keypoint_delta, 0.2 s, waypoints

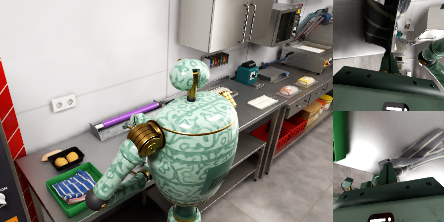R -151 967 1275, -10 99 3, 31 0 95, 2. L -41 1012 1215, 39 19 90, 32 -94 6, 2. Base. Camera 1105, 1 48 88, 100 -3 0

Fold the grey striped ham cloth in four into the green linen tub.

R497510487498499504495499496 L498505486500505499503497499
